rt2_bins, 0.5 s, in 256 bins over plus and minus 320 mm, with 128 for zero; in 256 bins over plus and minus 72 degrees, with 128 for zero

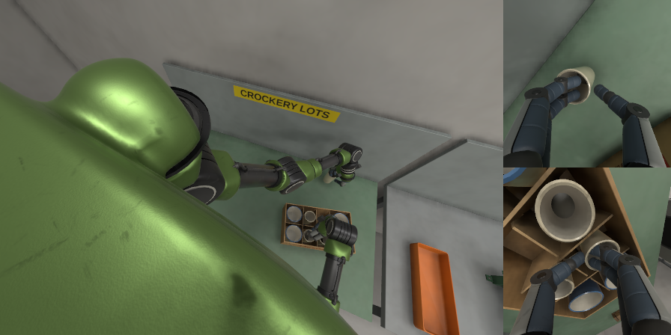R 356 -71 89, -27 13 -95, -96 -8 26, 2, tips 0 -10 144, 12 8 147, -12 9 146. L 676 11 88, 22 14 -96, -39 -89 -22, 19, tips 0 19 146, 12 -17 146, -12 -18 146. Base. Camera 79 46 921, 33 34 -88, 72 -70 0

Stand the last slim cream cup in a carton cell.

0 128 128 128 128 128 128 243 128 119 132 128 137 132 128 136 132 128 128 128 128 128 128 248 128 124 128 128 131 128 128 131 128 128 128 128
